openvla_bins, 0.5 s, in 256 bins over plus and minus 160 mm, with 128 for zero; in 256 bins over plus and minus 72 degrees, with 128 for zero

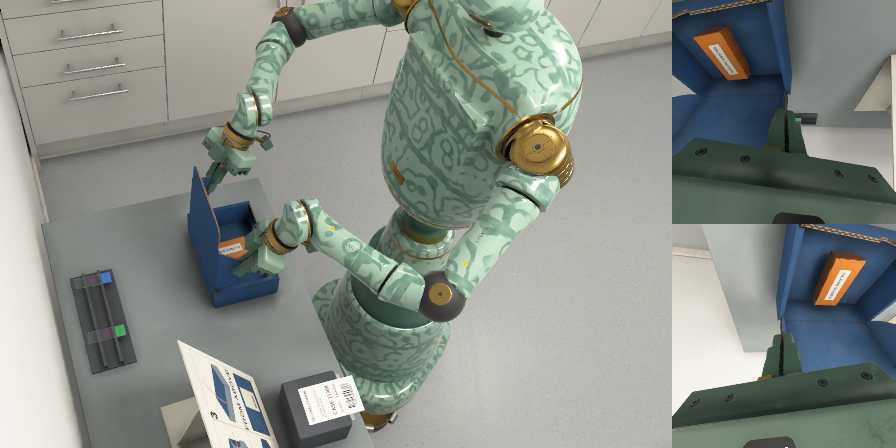R -279 -85 1632, -52 74 42, 67 66 -34, 2. L -196 90 1513, -65 47 59, 3 79 -61, 2. Base. Camera 1435, 15 -59 -80

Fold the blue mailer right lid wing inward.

142 139 132 114 133 158 0 134 122 144 130 97 114 0 128 128 128
